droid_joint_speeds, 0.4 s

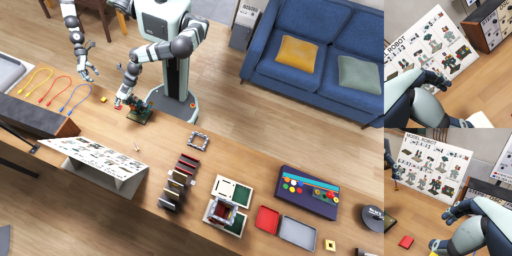R joints 153 50 -5 128 -8 4 -26, 450 -218 204, -1 58 -82, 100 0 -1, 36, tips 13 15 105, 19 64 105, 5 63 106, -8 34 55. L joints 116 12 62 108 52 21 9, 504 -17 189, 0 -24 -97, -100 0 0, 64, tips 13 0 104, 20 -77 106, 6 -78 105, -8 -34 55. Torso joints 769. Base. Camera 964 521 1154, -43 -13 -89, -40 91 6

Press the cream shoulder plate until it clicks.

[-0.01, 0.00, 0.01, -0.01, 0.00, -0.01, 0.00, 0.55, 0.000, 0.000, 0.000, 0.000, 0.000, 0.000, 0.000, 0.000, 0.000, 0.000, 0.000, 0.000, -0.05, -0.02, -0.03, -0.03, -0.03, 0.04, -0.02, 0.20, 0.003, 0.002, 0.000, 0.000, 0.000, 0.000, 0.000, 0.000, 0.000, 0.000, 0.000, 0.000, -0.001, 0.000, 0.000, 0.000]
